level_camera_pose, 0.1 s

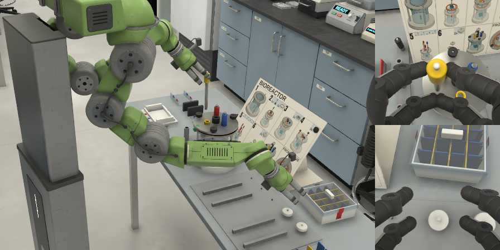R 372 927 1232, 58 75 33, 49 0 -87, 50, tips 19 -33 147, 18 33 147, -18 33 146, -18 -33 147. L 81 694 1602, 64 75 19, 28 1 -96, 13, tips 19 14 145, 18 -16 146, -18 -5 142, -18 5 142. Base. Camera 1033, 2 49 87, 100 -3 0
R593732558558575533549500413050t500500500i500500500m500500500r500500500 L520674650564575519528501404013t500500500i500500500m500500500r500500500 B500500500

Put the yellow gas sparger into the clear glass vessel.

Ri500501500 L520675643564575517525501403000t500468480i500547466m500534474r500466474
